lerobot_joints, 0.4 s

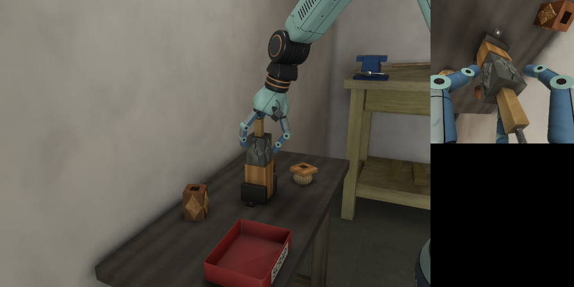R joints 34 8 117 24 31 -40, 396 -239 164, 29 -7 -95, 93 -20 30, 79, tips 0 -48 146, 41 24 147, -41 24 147. Torso joints 168. Camera 233 638 469, 29 -90 -33, -95 -29 -5
{"j1.pos": 34.1, "j2.pos": 8.4, "j3.pos": 116.8, "j4.pos": 23.9, "j5.pos": 31.0, "j6.pos": -39.5, "grip.pos": 56, "thumb_x.pos": 0.0, "thumb_y.pos": -47.6, "thumb_z.pos": 146.1, "index_x.pos": 40.8, "index_y.pos": 23.6, "index_z.pos": 146.8, "middle_x.pos": -41.3, "middle_y.pos": 23.8, "middle_z.pos": 146.8, "t1.pos": 167.9}

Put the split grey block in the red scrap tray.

{"j1.pos": 34.1, "j2.pos": 8.4, "j3.pos": 116.8, "j4.pos": 23.9, "j5.pos": 31.0, "j6.pos": -39.6, "grip.pos": 31, "thumb_x.pos": 0.0, "thumb_y.pos": -32.7, "thumb_z.pos": 146.5, "index_x.pos": 28.2, "index_y.pos": 16.2, "index_z.pos": 146.4, "middle_x.pos": -28.4, "middle_y.pos": 16.1, "middle_z.pos": 146.4, "t1.pos": 167.9}
